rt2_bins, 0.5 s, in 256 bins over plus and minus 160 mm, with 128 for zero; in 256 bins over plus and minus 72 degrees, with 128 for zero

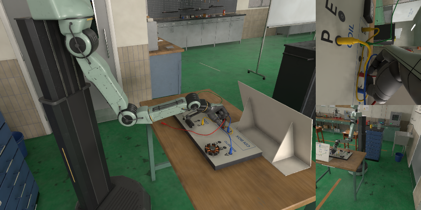R 682 327 58, 72 -5 -69, 8 100 1, 0, tips 20 46 128, 24 69 131, 8 54 76, -13 52 67. Base. Camera 759 -650 700, -40 78 -48, 90 43 -5

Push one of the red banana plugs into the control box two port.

0 129 130 128 128 128 160 255 128 128 128 128 128 128 128 128 128 128 128 128 128 128 128
